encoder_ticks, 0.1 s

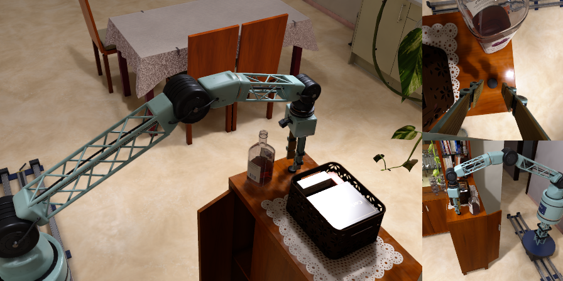R joints 0 61 47 0 73 -165, 1081 7 1135, 0 0 -100, 25 97 0, 57. Torso joints 265. Camera 166 -1056 2344, 35 69 -63, 89 -45 0
2045,2740,2579,2051,2873,170,57,265

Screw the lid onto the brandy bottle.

2044,2744,2598,2051,2849,170,53,265
